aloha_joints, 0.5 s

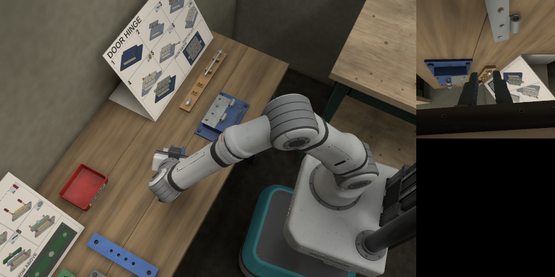R joints -29 33 106 -51 69 -37, 554 93 949, 18 -73 -66, 98 18 7, 22. Torso joints 462. Camera 314 563 2069, 13 -43 -89, -94 -34 2
[-0.514, 0.570, 1.849, -0.894, 1.202, -0.654, 0.20, 0.462]

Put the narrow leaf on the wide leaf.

[-0.584, 0.691, 1.654, -0.827, 1.198, -0.842, 0.20, 0.462]
